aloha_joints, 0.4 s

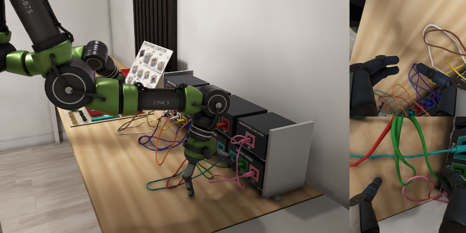R joints 12 12 73 -5 -106 -13, 529 -318 818, 32 1 -95, 95 0 32, 125, tips 0 -65 145, 12 77 142, -12 77 143. L joints -31 -16 115 -34 -77 -118, 384 109 896, 2 -2 -100, 87 49 0, 32, tips 0 25 130, 12 -24 131, -12 -24 131. Torso joints 736. Base. Camera 112 -978 1305, 39 85 -36, 91 -42 0
[-0.533, -0.285, 2.000, -0.597, -1.338, -2.055, 0.25, 0.000, 0.025, 0.130, 0.012, -0.024, 0.131, -0.012, -0.024, 0.131, 0.216, 0.209, 1.278, -0.079, -1.847, -0.229, 0.99, 0.000, -0.065, 0.145, 0.012, 0.077, 0.142, -0.012, 0.077, 0.143, 0.736, 0.000, 0.000, 0.000]

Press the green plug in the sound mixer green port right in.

[-0.534, -0.286, 1.999, -0.599, -1.337, -2.053, 0.25, 0.000, 0.025, 0.130, 0.012, -0.024, 0.131, -0.012, -0.024, 0.131, 0.221, 0.165, 1.454, -0.084, -1.957, -0.247, 1.00, 0.000, -0.065, 0.145, 0.012, 0.076, 0.142, -0.012, 0.078, 0.141, 0.736, 0.000, 0.000, 0.000]
